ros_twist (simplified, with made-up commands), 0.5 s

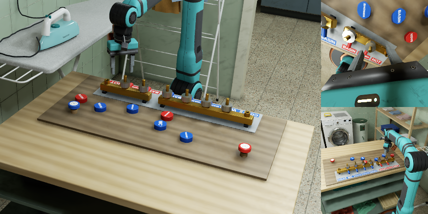R 619 -17 140, 0 0 -100, 78 -62 0, 63. Base. Camera 2171 1005 1004, -77 -42 -48, -50 86 6

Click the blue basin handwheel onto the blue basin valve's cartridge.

twist: {linear: {x: 0.183, y: -0.027, z: -0.104}, angular: {x: 0.00, y: 0.00, z: 1.81}}
gripper: {position: 0.063}
cmd_vel: {linear: {x: 0.000, y: 0.000}, angular: {z: 0.000}}
